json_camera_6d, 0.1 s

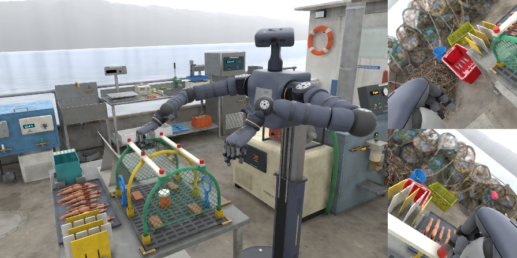R -240 96 1358, -13 98 12, -86 -5 -50, 0, tips 21 44 80, 17 49 125, 6 44 75, -10 40 66, -22 39 60. L 149 117 1023, 3 95 30, 93 -14 35, 18, tips 15 -23 124, 15 -71 126, 7 -43 74, -10 -41 66, -22 -39 60. Base. Camera 829, -3 -96 -29
{"right": {"position": [-0.240, 0.096, 1.358], "rotation": [0.489, 0.167, -0.856, -0.863, -0.051, -0.502], "gripper": 0.000, "thumb": [0.021, 0.044, 0.080], "index": [0.017, 0.049, 0.125], "middle": [0.006, 0.044, 0.075], "ring": [-0.010, 0.040, 0.066], "little": [-0.022, 0.039, 0.060]}, "left": {"position": [0.149, 0.117, 1.023], "rotation": [-0.371, -0.268, 0.889, 0.928, -0.136, 0.346], "gripper": 0.018, "thumb": [0.015, -0.023, 0.124], "index": [0.015, -0.071, 0.126], "middle": [0.007, -0.043, 0.074], "ring": [-0.010, -0.041, 0.066], "little": [-0.022, -0.039, 0.060]}, "base": [0.000, 0.000, 0.000]}

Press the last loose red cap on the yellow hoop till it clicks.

{"right": {"position": [-0.241, 0.119, 1.367], "rotation": [0.485, 0.176, -0.857, -0.868, -0.025, -0.496], "gripper": 0.000, "thumb": [0.021, 0.044, 0.080], "index": [0.017, 0.047, 0.124], "middle": [0.006, 0.043, 0.075], "ring": [-0.010, 0.040, 0.067], "little": [-0.022, 0.039, 0.061]}, "left": {"position": [0.145, 0.119, 1.022], "rotation": [-0.371, -0.267, 0.889, 0.928, -0.140, 0.345], "gripper": 0.019, "thumb": [0.015, -0.023, 0.124], "index": [0.015, -0.070, 0.126], "middle": [0.007, -0.043, 0.074], "ring": [-0.010, -0.041, 0.066], "little": [-0.021, -0.039, 0.060]}, "base": [0.000, 0.000, 0.000]}
